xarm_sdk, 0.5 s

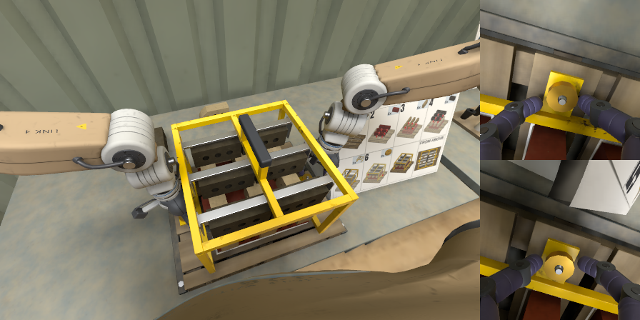R 339 -327 71, 0 8 -100, -95 -31 -3, 35, tips 0 -26 146, 0 26 147. L 338 46 72, 0 -7 -100, 95 31 -2, 35, tips 0 26 146, 0 -25 147. Base. Camera 87 -25 608, 57 -19 -80, -31 -95 0
right.set_servo_cartesian([339.1, -327.3, 71.3, -178.4, 4.2, -71.9])
right.set_gripper_position(235)
right.move_thumb(0.0, -25.8, 146.1)
right.move_index(0.0, 25.7, 147.0)
left.set_servo_cartesian([337.6, 45.7, 72.4, -178.9, 4.0, 108.3])
left.set_gripper_position(235)
left.move_thumb(0.0, 26.2, 145.9)
left.move_index(0.0, -25.3, 146.5)
base.move(0.0, 0.0, 0.0)

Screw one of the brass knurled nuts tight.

right.set_servo_cartesian([340.2, -326.1, 72.2, -175.6, -0.1, -1.5])
right.move_thumb(0.0, -25.7, 146.2)
right.move_index(0.0, 25.1, 146.5)
left.set_servo_cartesian([337.8, 45.3, 71.5, -175.6, 0.0, 178.8])
left.set_gripper_position(238)
left.move_thumb(0.0, 25.9, 146.0)
left.move_index(0.0, -26.2, 146.8)
